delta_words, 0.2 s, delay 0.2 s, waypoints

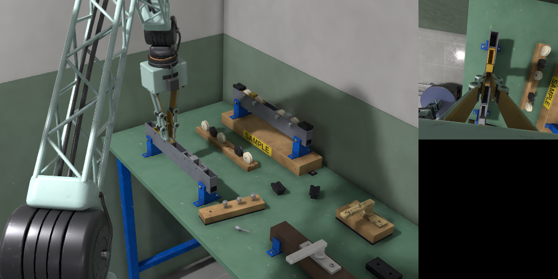R -133 860 1529, 2 100 1, 83 -2 55, 12. Base. Camera 991, 0 50 86, 100 0 0

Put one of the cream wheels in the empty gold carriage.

R right 0 tipaway 0 open 13 B500500500
